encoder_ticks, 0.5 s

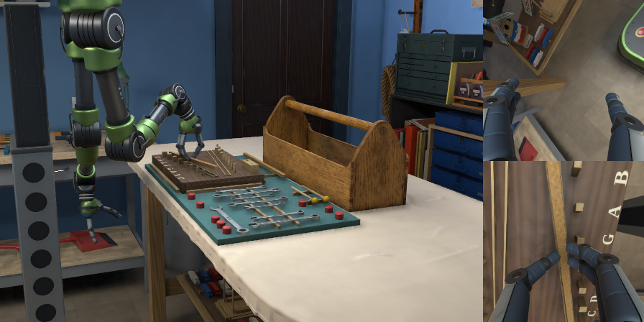R joints -48 12 105 -24 -88 -148, 434 96 1042, -5 -8 -100, -99 -15 6, 8, tips 0 -13 145, 12 11 146, -12 12 146. L joints 87 -5 59 -3 -71 -63, 161 452 679, 54 2 -84, -74 -47 -49, 126, tips 0 75 145, 12 -74 147, -12 -74 147. Torso joints 768. Base. Camera -150 -1919 1528, 35 91 -23, 93 -36 0
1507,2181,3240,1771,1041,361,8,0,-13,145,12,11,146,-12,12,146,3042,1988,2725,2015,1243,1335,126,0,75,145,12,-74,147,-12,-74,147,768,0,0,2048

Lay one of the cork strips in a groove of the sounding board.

1504,2182,3230,1769,1050,367,0,0,2,139,12,-1,141,-12,0,142,3042,1988,2724,2015,1243,1335,126,0,75,145,12,-74,147,-12,-74,147,768,0,0,2048
